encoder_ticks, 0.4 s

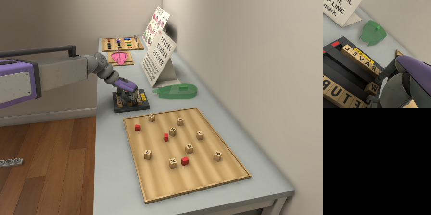R joints -34 78 185 -37 -59 70, 703 341 861, 3 -1 -100, 93 -36 3, 13, tips 15 25 122, 15 70 123, 6 36 83, -9 31 76, -18 32 67. Torso joints 696. Base. Camera 329 -473 1385, 47 70 -53, 83 -55 1
1658,2937,185,1632,1373,2839,13,15,25,122,15,70,123,6,36,83,-9,31,76,-18,32,67,696,0,0,2048

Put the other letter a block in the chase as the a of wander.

1662,2956,179,1644,1369,2806,14,16,24,122,15,71,124,6,36,85,-9,32,77,-18,32,71,696,0,0,2048
